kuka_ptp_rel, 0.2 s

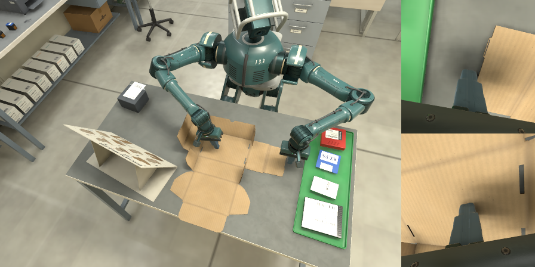R joints 110 25 -116 94 -62 56 -124, 472 -34 15, 0 32 -95, 3 -95 -32, 0. L joints 98 61 -95 104 94 -91 46, 449 303 27, 0 0 -100, 6 -100 0, 0. Torso joints 255. Base. Camera 1046 216 1059, -49 -28 -83, -37 93 -9

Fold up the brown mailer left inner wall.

R: PTP_REL {A1 -0.02, A2 -0.03, A3 0.01, A4 -0.05, A5 0.02, A6 0.02, A7 -0.02}
R: GRIP(0.5)
L: PTP_REL {A1 -1.56, A2 -0.18, A3 -0.45, A4 0.14, A5 -1.12, A6 1.61, A7 0.29}
